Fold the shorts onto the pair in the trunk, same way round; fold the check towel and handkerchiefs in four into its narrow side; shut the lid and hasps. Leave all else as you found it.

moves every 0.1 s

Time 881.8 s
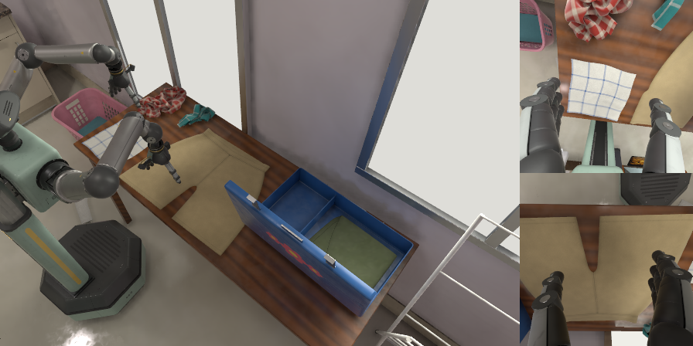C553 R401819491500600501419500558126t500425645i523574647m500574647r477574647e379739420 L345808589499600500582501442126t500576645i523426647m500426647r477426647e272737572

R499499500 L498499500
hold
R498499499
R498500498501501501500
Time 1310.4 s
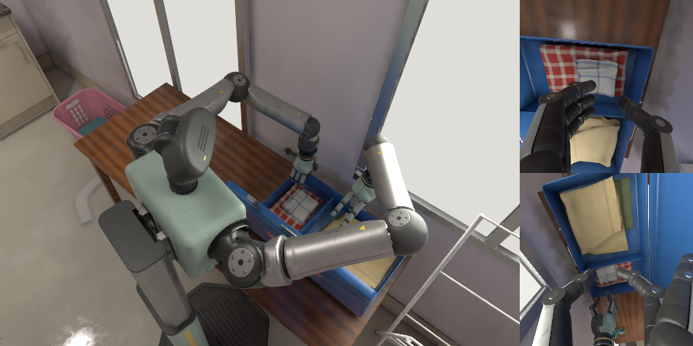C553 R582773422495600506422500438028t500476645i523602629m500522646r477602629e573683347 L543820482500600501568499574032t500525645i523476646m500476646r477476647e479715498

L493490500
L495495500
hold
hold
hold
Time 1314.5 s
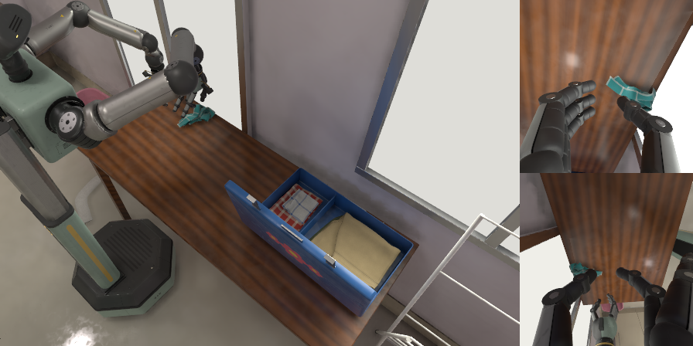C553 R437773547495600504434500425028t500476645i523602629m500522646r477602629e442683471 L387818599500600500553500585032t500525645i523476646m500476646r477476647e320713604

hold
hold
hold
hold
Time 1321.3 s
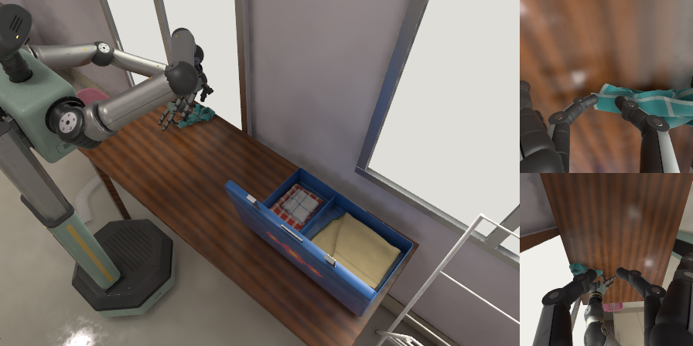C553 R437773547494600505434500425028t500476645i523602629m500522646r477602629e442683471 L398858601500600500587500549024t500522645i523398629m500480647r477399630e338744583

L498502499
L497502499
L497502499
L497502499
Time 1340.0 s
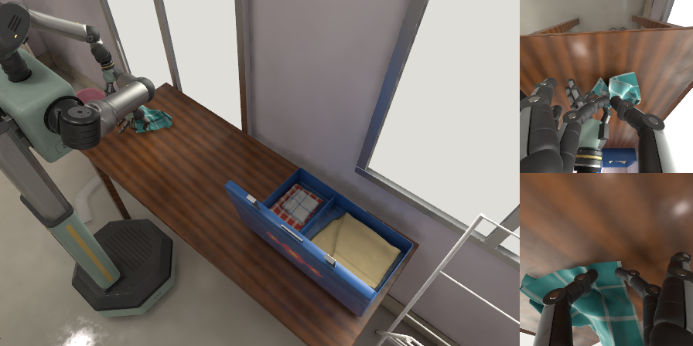C553 R350857590498600509401499490025t500478645i523596635m500520647r477603629e388748531 L329828616522595478574498568000t500515644i523422645m500498646r477423645e252720615

hold
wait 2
R500500498
R500501498
R501501499
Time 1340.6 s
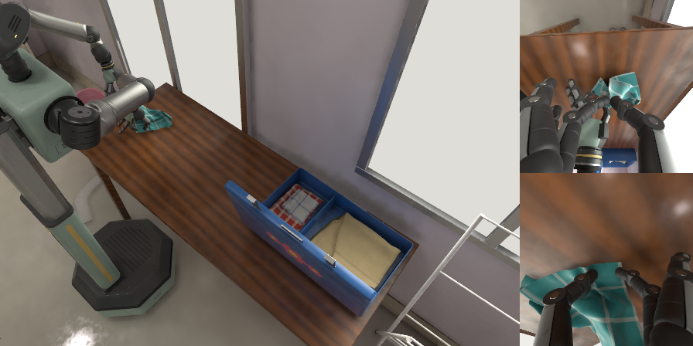C553 R350858590498600509401499490025t500478645i523596635m500520647r477603629e388748531 L330828616522595478574499568000t500515644i523422645m500498646r477423645e252720615

R500501499
R500501499
R500501499
R500501499
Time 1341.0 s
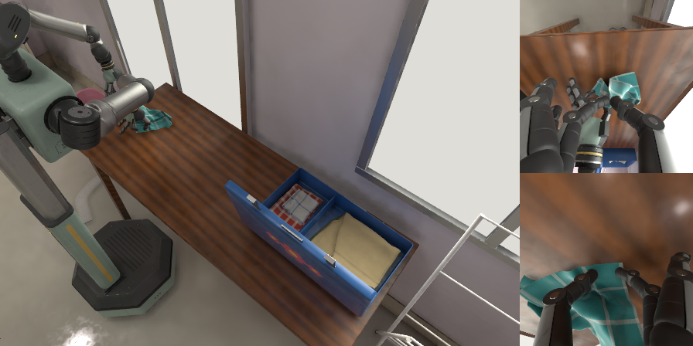C553 R350858590498600509401499490025t500478645i523596635m500520647r477603629e387748531 L330828616522595478574499568000t500515644i523422645m500498646r477423645e252720615

R500501498
R500501498
R500502498
R500502498500500501500
Rt500501501
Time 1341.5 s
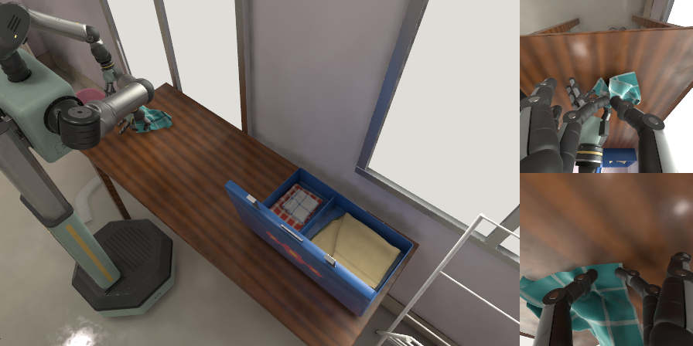C553 R350859590498600509401499489024t500478645i523596635m500520647r477603629e387749531 L329828616522595478574498568000t500515644i523422645m500498646r477423645e252720615

hold
hold
Rt500502500i500507494m500496500
R500501498t500505500m500494500
hold
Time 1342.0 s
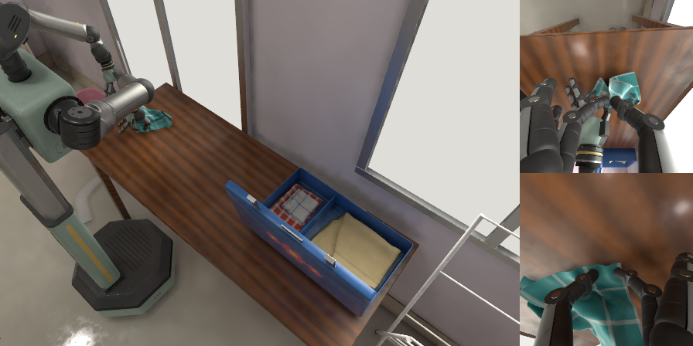C553 R350859590498600509401499489018t500480645i523600632m500517647r477603629e387749531 L330828616522595478574499568000t500515644i523422645m500498646r477423645e252720615

Rt500505500m500494500
Rt500505500m500494500
Rt500505500m500494500
Rt500505500m500494500
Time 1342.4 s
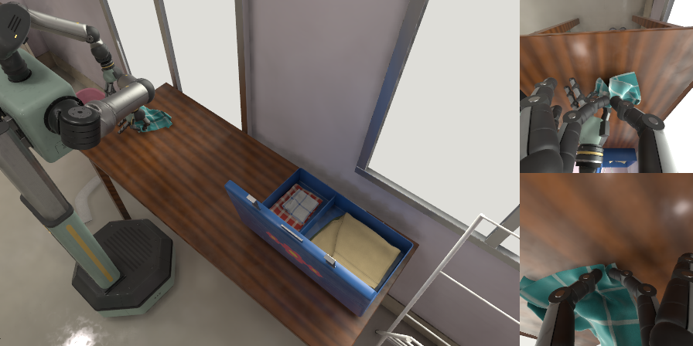C553 R350859590498600509401499489007t500485645i523601631m500510647r477603629e387749531 L329828616522595478574499568000t500515644i523422645m500498646r477423645e252720615

R499502498t500505500m500494500
Rt500505500m500494500
R499501498t500504500m500494500
Rt500505500m500494499
R500502498500500500500t500503499m500495498r500499501
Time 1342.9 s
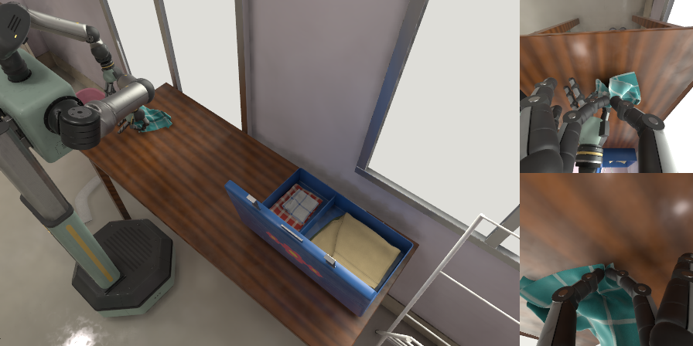C553 R350858590498600509401499489000t500488646i523601631m500506648r477603629e387748531 L329828616522595478574498568000t500515644i523422645m500498646r477423645e252720615

Rt500509496i500499500m500487493r500496504
R500501498t500513494i500496503m500480489r500494505
Rt500515493i500493505m500478488r500494505
R500501498i500494504r500494505
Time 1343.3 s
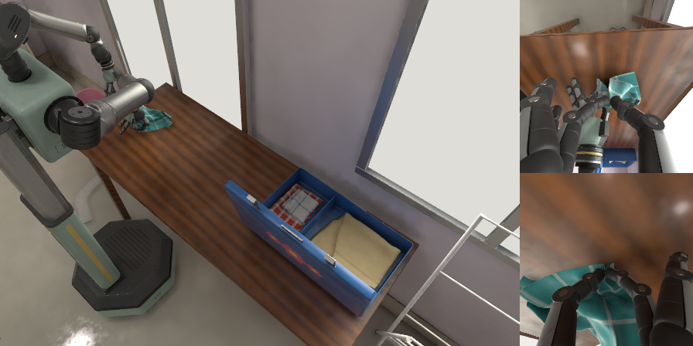C553 R350859590498600509401499489000t500489645i523592638m500506647r477597634e387749531 L330828616522595478574499568000t500515644i523422645m500498646r477423645e252720615

Ri500497503r500494505
Ri500499501r500494505
Rr500494504
R500502498i500499500r500496503
Rr500497502
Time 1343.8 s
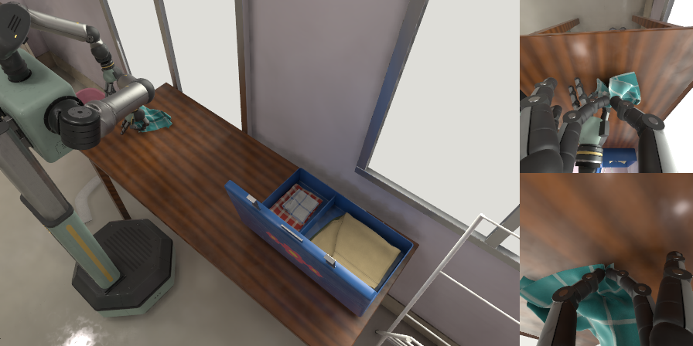C553 R350859590498600509401499489000t500489645i523589640m500506647r477590639e387749531 L329828616522595478574498568000t500515644i523422645m500498646r477423645e252720615

Rr500497502
R500501498i500496502r500499501
Ri500494503r500499500
Ri500493504
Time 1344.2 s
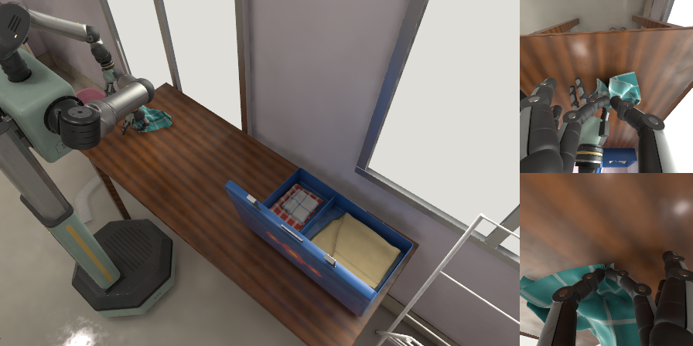C553 R350859590498600509401499489000t500489645i523585642m500506647r477588640e387749531 L330828616522595478574499568000t500515644i523422645m500498646r477423645e252720615

Ri500494503
Ri500495502r500503498
R500502498i500497501
Ri500498501
hold
R500501498
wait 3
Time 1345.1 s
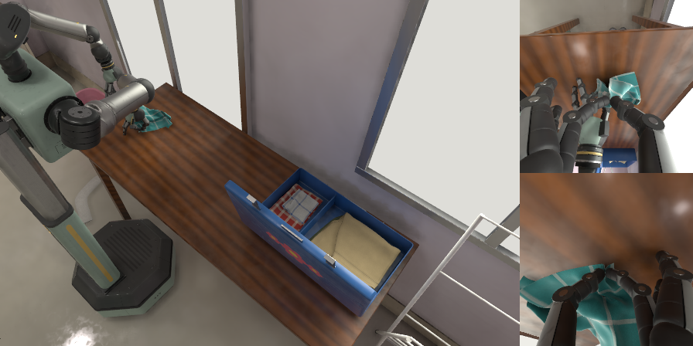C553 R350859590498600509401499489000t500489645i523578645m500506647r477585642e387749531 L330828616522595478574499568000t500515644i523422645m500498646r477423645e252720615

R501499497500499500500 L500497498
R502496496500498500500 L501495497
R504491495500498500500 L502493496501499501500
R506488493500497500500 L503492495
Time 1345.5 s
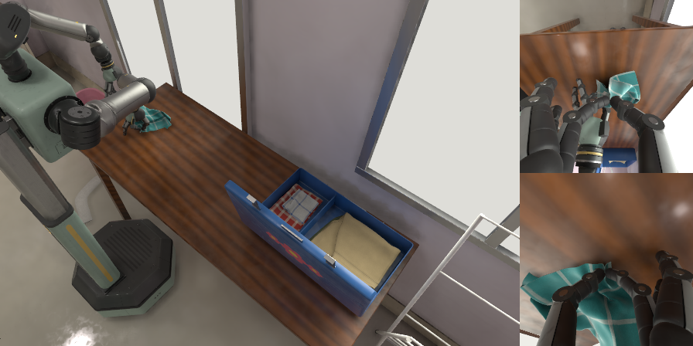C553 R351857589498600509401499487000t500489645i523578645m500506647r477585642e389747531 L330827616522595479573499568000t500515644i523422645m500498646r477423645e252719615

R507485491500496500500 L503490494501499501500
R508483491500495500500 L503489494501499502500
R509480489499494500500 L504487493502499502500
R510477488499493500500 L504486491502499502500
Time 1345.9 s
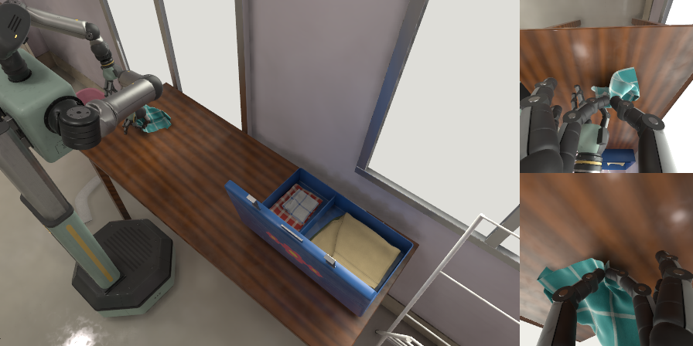C553 R353851586498600508402499481000t500489645i523578645m500506647r477585642e397742530 L331823614520596480572499569000t500515644i523422645m500498646r477423645e252717615

R511477487500493499500 L504486490501499502500
R511478486499493499500 L505487490501499502500
R511478486499493500500 L505487489501499502500
R511478486499493500500 L505488489501499502500
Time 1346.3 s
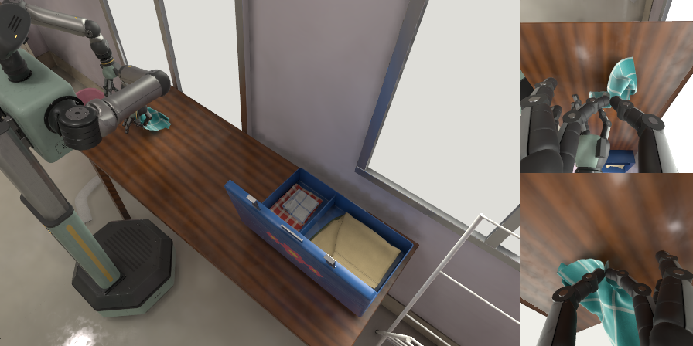C553 R358841581498600507405500470000t500489645i523578645m500506647r477586642e406735527 L333817610518597483571500570000t500515644i523422645m500498646r477423645e254715615

R512478485499493500500 L505488489502499502500
R512479486500493500500 L504488489502499502500
R512479485500494500500e515483493 L505488488501499501500
R512479485499493499500e513482493 L505489488501499501500
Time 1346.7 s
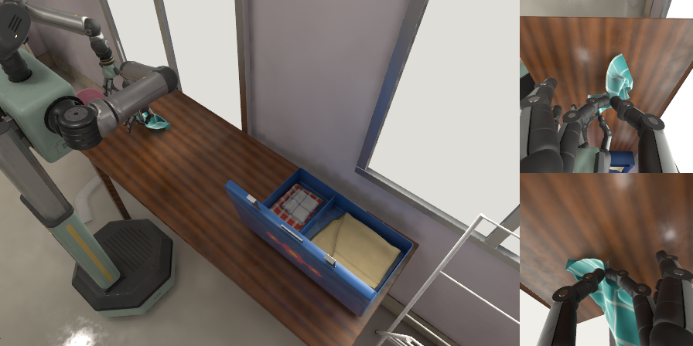C553 R364830574497600507409500459000t500489645i523578645m500506647r477586642e414728523 L335812606515598485570500571000t500515644i523422645m500498646r477423645e256713616

R512479485499493499500e513483492 L504489487501499502500
R511480484499493500500e514483491 L504489487501499502500
R512480484499493500500e514485490 L505490486501499502500
R513479484500493500500 L505489486502499501500
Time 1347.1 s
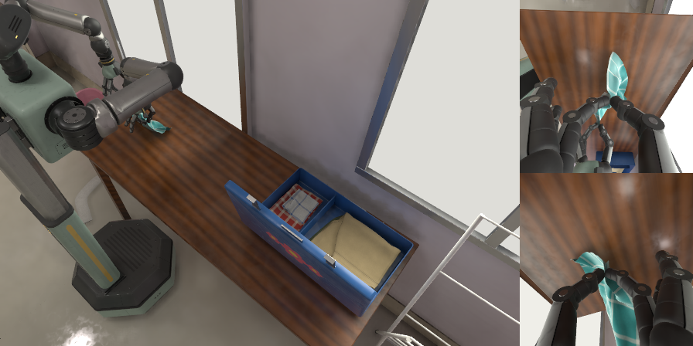C553 R369822567497600505414500449000t500489645i523578645m500506647r477586642e421720519 L337807600513598487569500573000t500515644i523422645m500498646r477423645e259711616

R512480484500493500500 L504489487502499501500
R512481483499493500500 L504490486501499502500
R512480483499493500500 L505490485501499502500e512492502
R512481483499493499500 L505491485501499501500e512492501
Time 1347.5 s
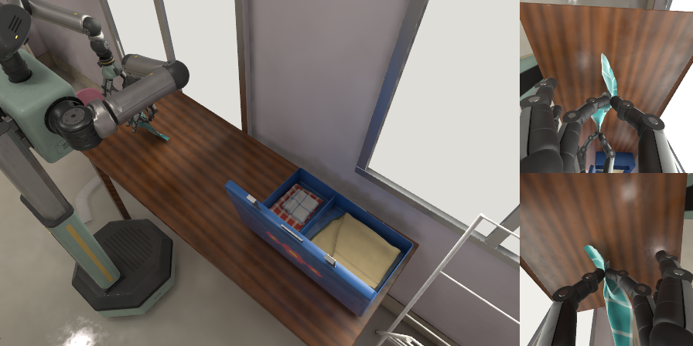C553 R374813561497600504420500440000t500489645i523578645m500506647r477586642e427714513 L339803595511599490568500574000t500515644i523422645m500498646r477423645e263708616

R513481483499493499500 L505491485501499501500
R512481482499493500500 L504491484501499502500
R512481481500493500500e512479482 L504492483501499502500
R513481482500493500500e507472484 L504492483502499502500
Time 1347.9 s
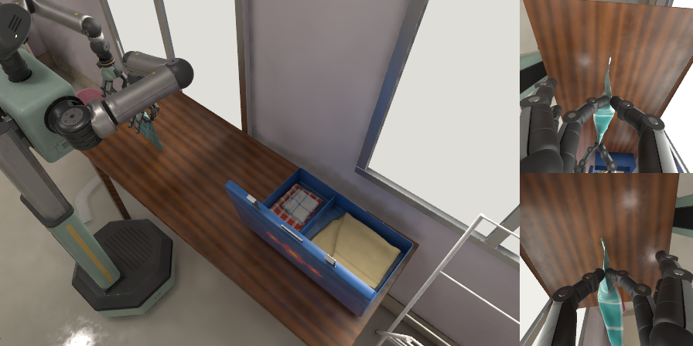C553 R380805553497600504427501432000t500489645i523578645m500506647r477586642e432706505 L341800589509599492566500575000t500515644i523422645m500498646r477423645e269705617

R512484483499494500500e506478485 L504493485
R510486485499495500500 L503494487501499501500
R508488488499496500500 L503495489
R506490490500496500500 L503496490500499501500
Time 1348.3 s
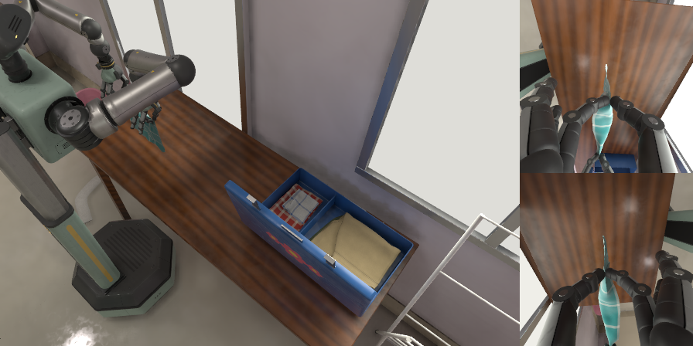C553 R384798547497600503433500426000t500489645i523578645m500506647r477586642e435698499 L342797583507600494565500576000t500515644i523422645m500498646r477423645e274703616

R505493492500497500500 L501497492
R504495494500498500500 L501498494
L500499497501500500500
hold
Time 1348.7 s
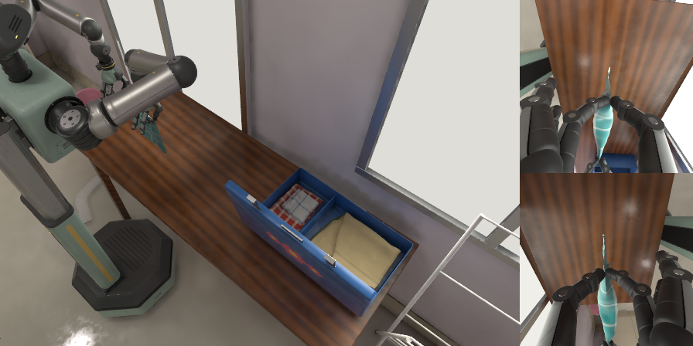C553 R386796545497600503435500424000t500489645i523578645m500506647r477586642e437697496 L343796581507600494565500576000t500515644i523422645m500498646r477423645e276703616

R500499499
L500499499
hold
hold
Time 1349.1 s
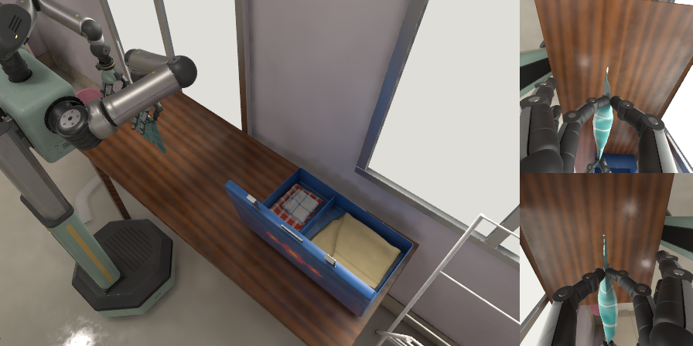C553 R386796545497600502435500424000t500489645i523578645m500506647r477586642e437697496 L343796581507600495565500576000t500515644i523422645m500498646r477423645e276703616

hold
hold
hold
hold
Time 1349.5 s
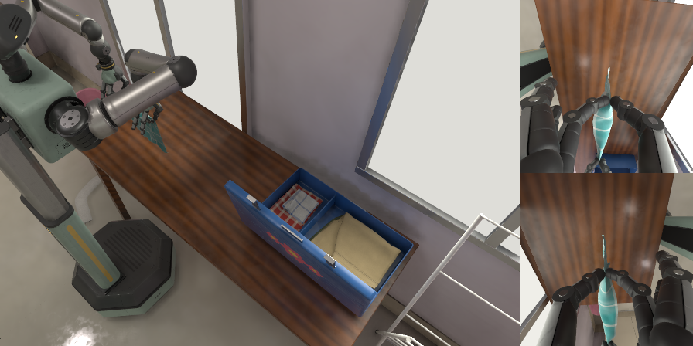C553 R386796545497600503435500424000t500489645i523578645m500506647r477586642e437697496 L343796581507600495565500576000t500515644i523422645m500498646r477423645e276703616

hold
hold
hold
hold
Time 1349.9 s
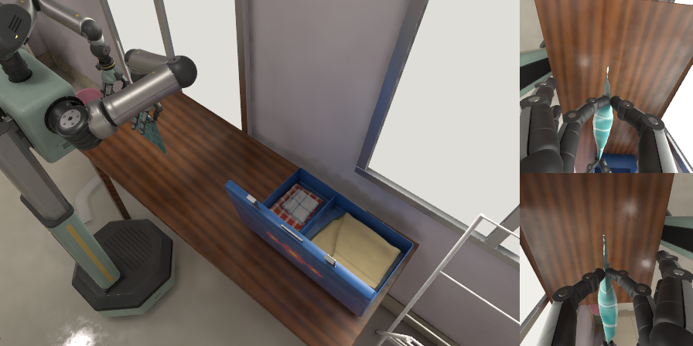C553 R386796545497600503435500424000t500489645i523578645m500506647r477586642e437697496 L343796581507600495565500576000t500515644i523422645m500498646r477423645e276703616

hold
hold
R498502497 L498502497
R497504496500500499500 L497504496
R496506495 L497507495
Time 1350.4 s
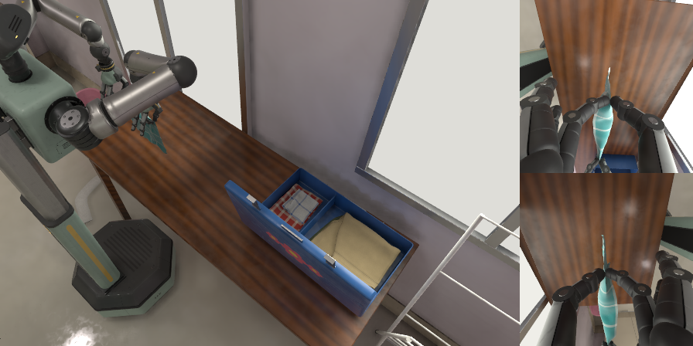C553 R386798544498600503435500424000t500489645i523578645m500506647r477586642e437698496 L343798581507600495565500576000t500515644i523422645m500498646r477423645e276703616

R496508495 L496509495
R496511495 L496510495
R497512496 L497511496
R501511499 L500512499
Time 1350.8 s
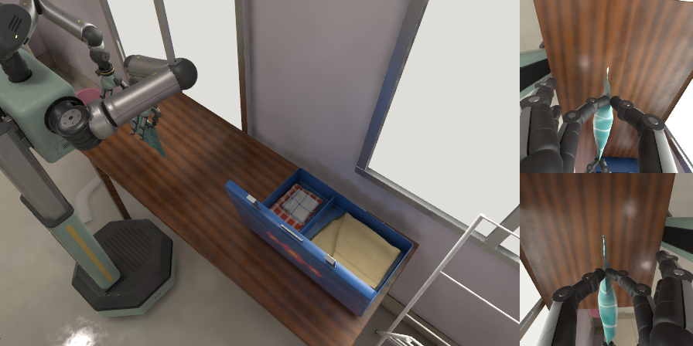C553 R384802543498600502435500424000t500489645i523578645m500506647r477586642e437701498 L341802579507600495565500576000t500515644i523422645m500498646r477423645e277706617

R504511504 L503512503
R508510509 L508510509
R512509513 L511509513e507503500
R513509514 L512509514500499500500e507503500
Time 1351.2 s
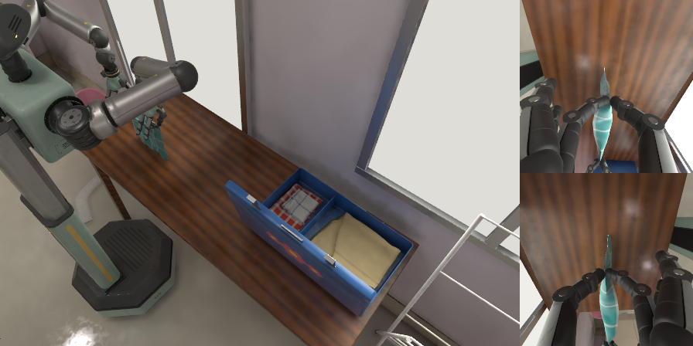C553 R389807548498600502435500424000t500489645i523578645m500506647r477586642e437704499 L345808584506600494565500576000t500515644i523422645m500498646r477423645e279709617

R511510513499500500500 L513509513e508505500
R510510511 L511510512499500500500e510504499
R510510511499500500500 L510511511499500501500e510504500
R509512510498500501500 L509512510499500502500e513508499
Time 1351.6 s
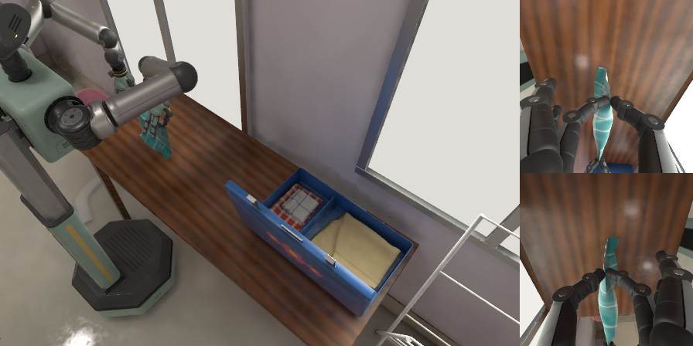C553 R393811553497600500435499424000t500489645i523578645m500506647r477586642e436707501 L350812589505600493565502576000t500514644i523422645m500498646r477423645e283711617

R509513510 L509512510499500502500
R510512511499500501500 L510511511499500501500
R509512510498500501500 L510512510499500501500
R509511510 L509512510499500501500
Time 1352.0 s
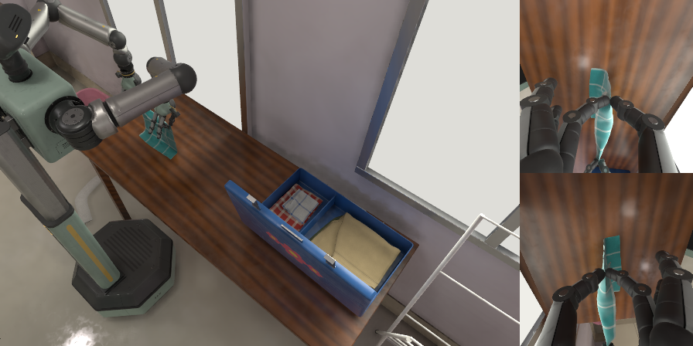C553 R398818558495600497435494424000t500489645i523578645m500506647r477586642e434711504 L355819595503600491565506576000t500514644i523422645m500498646r477423645e287714616

R509511510499500500500 L509512510499500501500
R509512510 L509511511500500501500
R509512510 L509511511
R510511510500500500500 L509512510
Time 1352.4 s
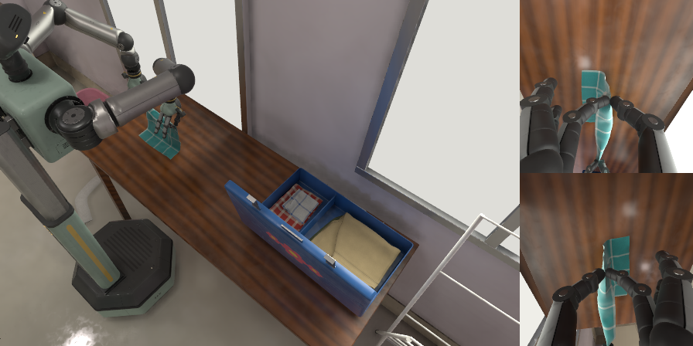C553 R402824563495600496435493424000t500489645i523578645m500506647r477586642e432714507 L359824600501599490565507576000t500514644i523422645m500498646r477423645e293717615

R509511510 L510512510
R509511511 L510511511
R510511511 L509511511
R509511510 L509511511
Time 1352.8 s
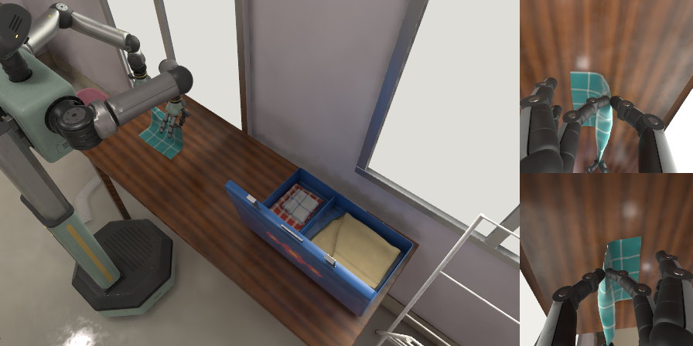C553 R407829568495600495435493424000t500489645i523578645m500506647r477586642e429718511 L363830605501599490565507576000t500514644i523422645m500498646r477423645e297721614

R509511510 L509510511
R508509509 L509509509
R507508508 L507509508
R506507506 L506507506
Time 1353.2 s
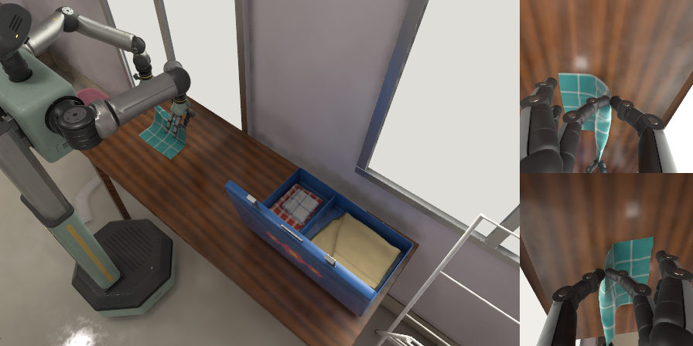C553 R410833573495600495435493424000t500489645i523578645m500506647r477586642e426721514 L367834610501599490565507576000t500514644i523422645m500498646r477423645e302724612

R505505505 L505505505
R504504503 L503503503
R502503502 L502502502
hold
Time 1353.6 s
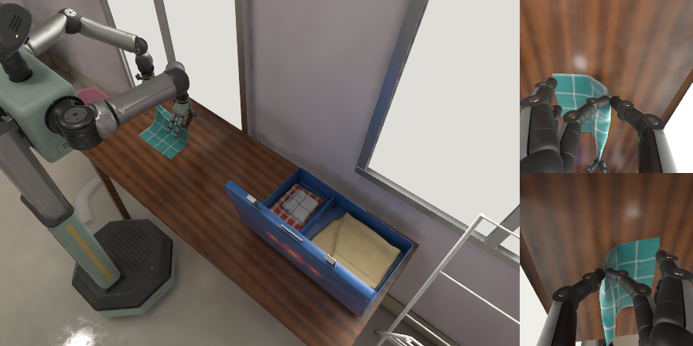C553 R412835575495600496435493424000t500489645i523578645m500506647r477586642e425723515 L369836611501599490565507576000t500514644i523422645m500498646r477423645e304725611

hold
R500499499
hold
L500499499
hold
hold
R499499499
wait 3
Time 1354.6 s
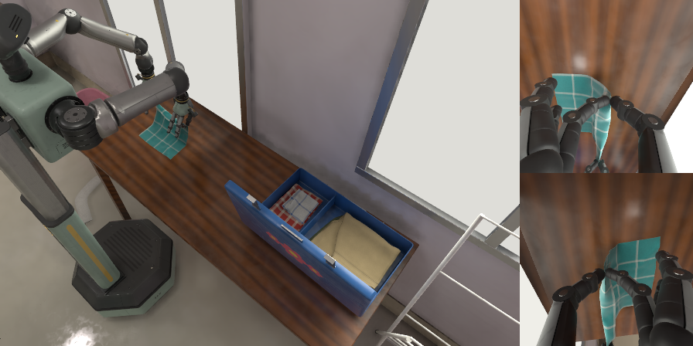C553 R412835575495600496435493424000t500489645i523578645m500506647r477586642e424723515 L369836611501600490565507576000t500514644i523422645m500498646r477423645e304725611

R499500496499500500500 L498499497499500501500
R499500494499499501500e498498503 L498500494499499501500
R499501493499499501500 L497500492499499501500
R498501491498498501500 L496500490499499501500
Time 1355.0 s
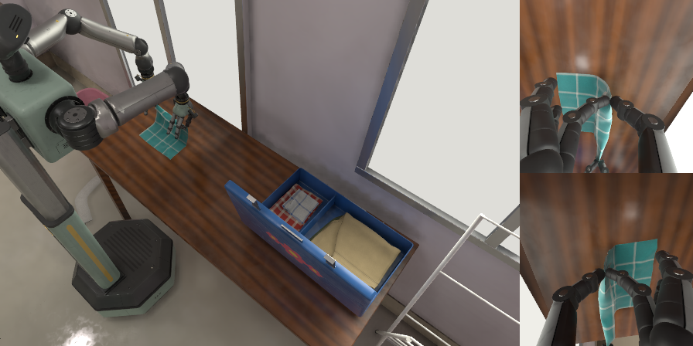C553 R412836573494600494436491423000t500489645i523578645m500506647r477586642e424722515 L368836609500599489564509577000t500514644i523422645m500498646r477423645e304726611

R497502489497498502500 L495501488499499501500
R496503488497498502500 L493502487498498502500
R495505487497498502500 L492504485497497502500e502501499
R493507487498498501500 L491505484497498502500e501502499
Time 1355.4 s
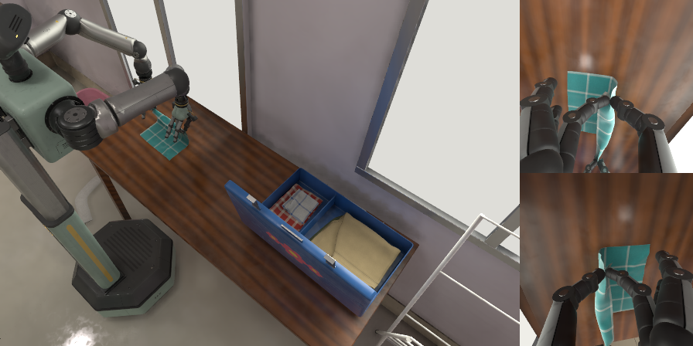C553 R410838568491599489439486422000t500489645i523578645m500506647r477587642e425723515 L365838603498599485561513578000t500514644i523422645m500498646r477423645e304726612

R492509487 L491506485
R491509487 L490508486
R490510487 L490510486
R490511488 L490511486
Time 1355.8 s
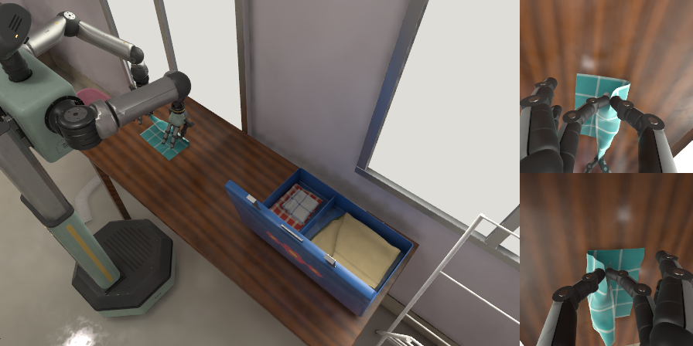C553 R406843563492599489440486422000t500489645i523578645m500506647r477587642e426726513 L361842597497599484561514578000t500514644i523422645m500498646r477423645e301729612

R491511488 L490512487500499501500
R491510488 L491512488
R492510488 L491512487500500500500
R491511488 L490512487
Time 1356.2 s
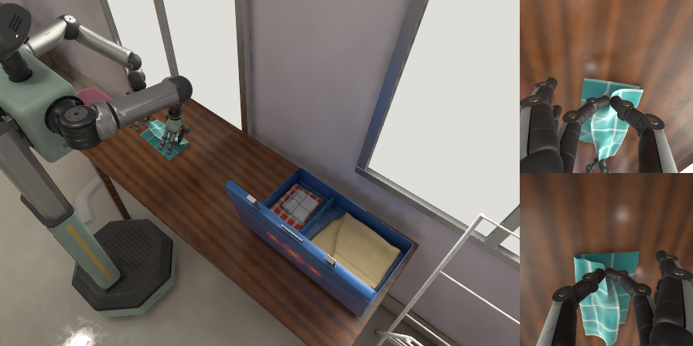C553 R402848558492599489440486422000t500489645i523578645m500506647r477587642e427729512 L357848592497599484560515579000t500514644i523422645m500498646r477423645e300732612

R491511488 L490512487
R491510488 L491511487
R492510487 L490511487
R492510487 L490511487
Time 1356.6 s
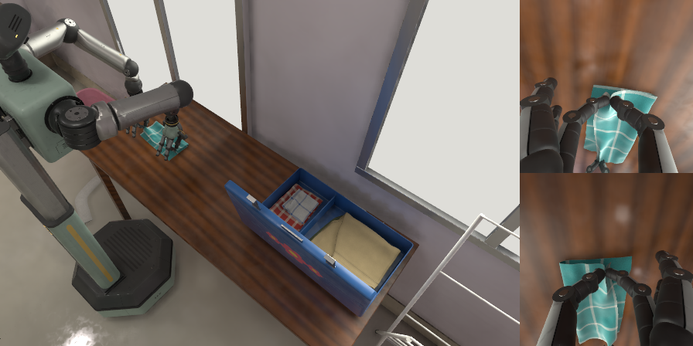C553 R398853553492599489440486422000t500489645i523578645m500506647r477587642e428733510 L353853587497599484560515579000t500514644i523422645m500498646r477423645e298736612

R492508489 L491509488
R492506490 L492507489
R493505491 L493505491
R494504492 L494505492
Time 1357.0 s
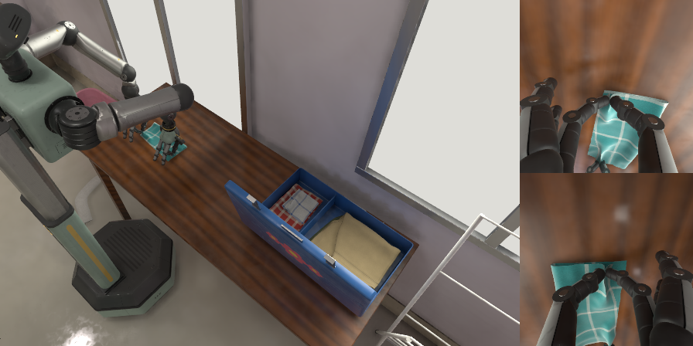C553 R395856549492599489440486422000t500489645i523578645m500506647r477587642e428735509 L349857583497599484560514579000t500514644i523422645m500498646r477423645e296739611

R496502495 L496503494
R497501496 L497502495
hold
R500500498
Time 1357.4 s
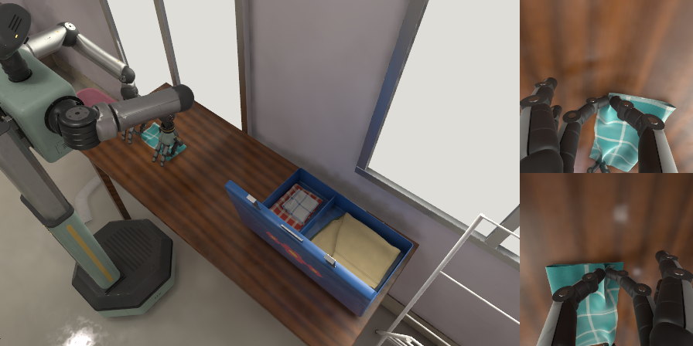C553 R394857548492599489440486422000t500489645i523578645m500506647r477587642e428736508 L348858581497599484560515579000t500514644i523422645m500498646r477423645e296740611

hold
hold
R499499499
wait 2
L499499500
hold
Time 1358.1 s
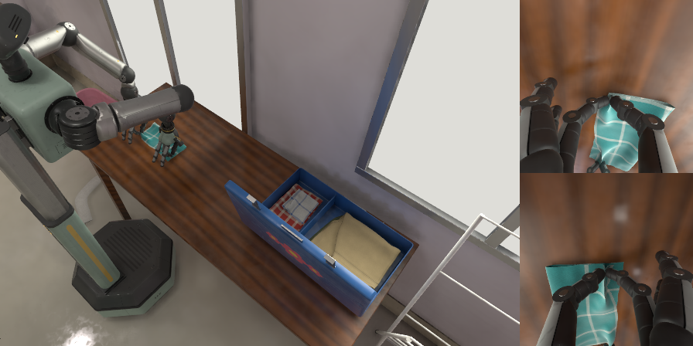C553 R394857548492599489440486422000t500489645i523578645m500506647r477587642e428736508 L348858581497599484560515579000t500514644i523422645m500498646r477423645e296740611

hold
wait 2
R501498500 L501498500
R502496501500501500500 L503496502
R504493503 L505494504500501500500
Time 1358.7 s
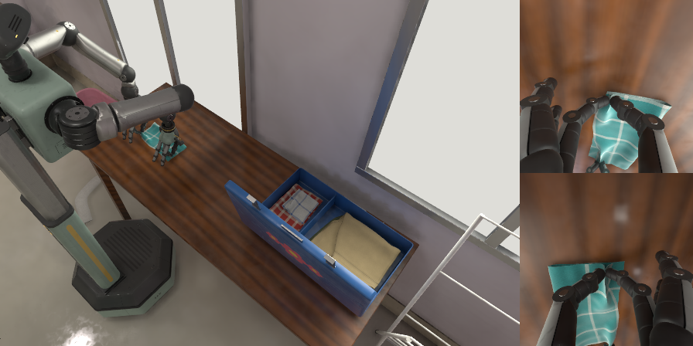C553 R395856548492599489439486422000t500489645i523578645m500506647r477587642e428736508 L349857582497599484560515579000t500514644i523422645m500498646r477423645e296740611

R505492504500502500500 L506493505500502500500
R506490505500503500500 L508492507500502500500
R508489506500503500500 L510490509500503500500
R509487507500503500500 L512488511500503499500
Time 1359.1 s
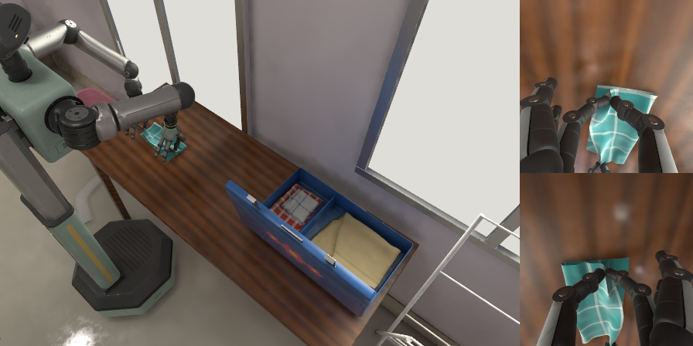C553 R398852551491599489436486425000t500489645i523578645m500506647r477587642e429733508 L353853586496599484564515576000t500514644i523422645m500498646r477423645e298737611

R510486508500503500500 L513488512501503499500
R511487510501503500500 L513488512501503500500e514489498
R511488510501503500500 L514487514500503500500
R512488510500503500500 L514488514500504500500
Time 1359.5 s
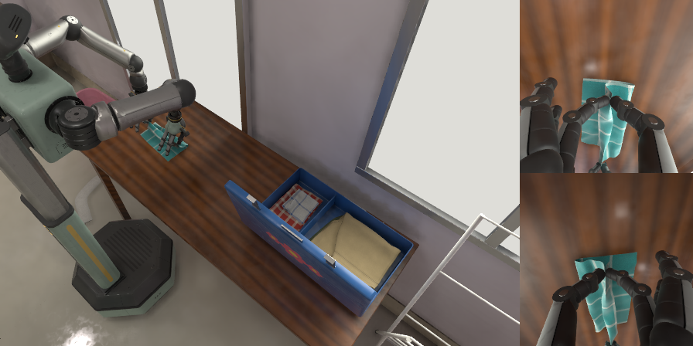C553 R402847555490599490433486427000t500489645i523578645m500506647r477587642e430730508 L359849592496599485567514573000t500514644i523422645m500498646r477423645e302733611

R512488511500503500500 L514488513500503500500
R512489512 L513489513
R511490512 L513489514501501500500
R511491512 L514489514
